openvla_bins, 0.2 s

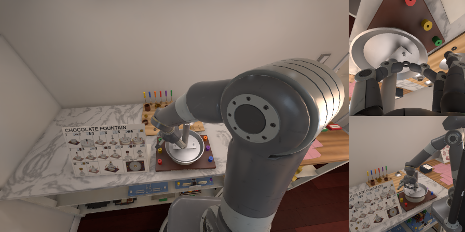R 1 145 764, 16 47 87, -73 -54 43, 14, tips 0 -21 158, 30 101 173, 0 16 161, -30 101 173. Base. Camera 782, 0 -70 -71

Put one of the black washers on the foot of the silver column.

130 134 132 128 128 128 0 128 127 129 128 132 126 128 129 128 128 132 126 128 128 128
